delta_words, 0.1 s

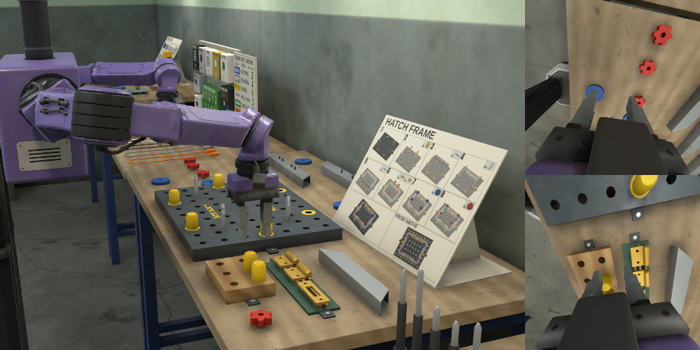R -23 470 1230, 1 100 0, 94 -1 33, 40. L -298 443 1967, 0 100 0, 95 0 32, 55. Base. Camera 1384, 0 27 96, 100 1 0

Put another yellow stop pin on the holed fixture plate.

R left 9 down 6 near 45 tipaway 0 L right 0 B500500500
